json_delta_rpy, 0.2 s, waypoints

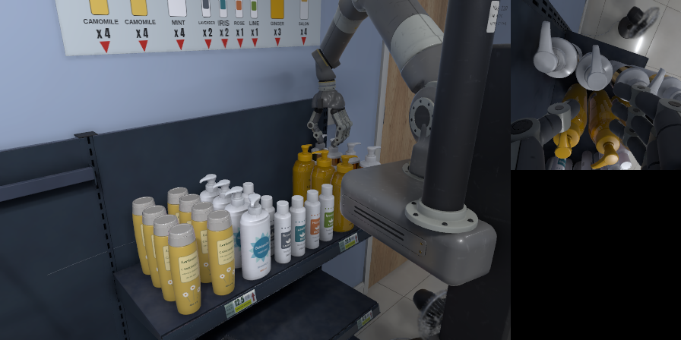R 681 -186 267, -6 -5 -100, -87 -49 7, 44, tips 0 -35 176, 30 32 178, 0 33 178, -30 32 178. Base. Camera -368 568 601, 86 -38 -33, -41 -91 -3

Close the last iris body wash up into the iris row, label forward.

{"arm": {"position": {"x": -14.6, "y": 30.6, "z": 20.9}, "rotation": {"roll": -0.3, "pitch": 0.4, "yaw": 14.5}, "grip": 0.32, "thumb": {"thumb_x": 0.0, "thumb_y": -2.7, "thumb_z": 0.0}, "index": {"index_x": 0.0, "index_y": 2.5, "index_z": 0.0}, "middle": {"middle_x": 0.0, "middle_y": 2.4, "middle_z": 0.0}, "ring": {"ring_x": 0.0, "ring_y": 3.2, "ring_z": 0.0}}}
